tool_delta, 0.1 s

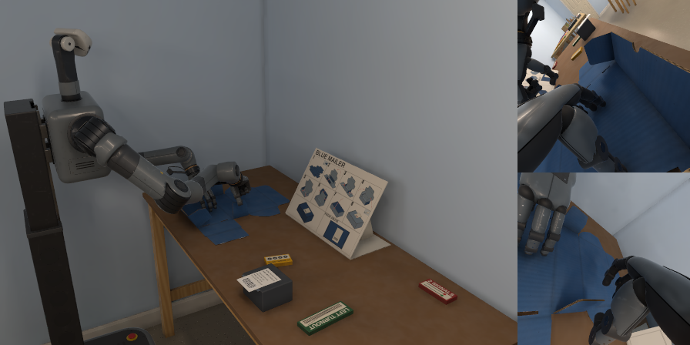R -84 881 1867, 24 97 10, 12 -13 98, 29, tips 17 15 108, 27 77 109, 6 44 75, -13 41 67. L -266 943 1955, 12 99 5, -54 3 84, 96, tips 17 13 121, 29 -102 124, 6 -107 124, -18 -107 121. Base. Camera 1759, -1 38 93, 100 2 0

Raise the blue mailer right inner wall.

R490466490500500500500t500500500i500500500m500500500r500500499 L503503518497501500490t502495501i499512503m500500500r500500500 B500500500
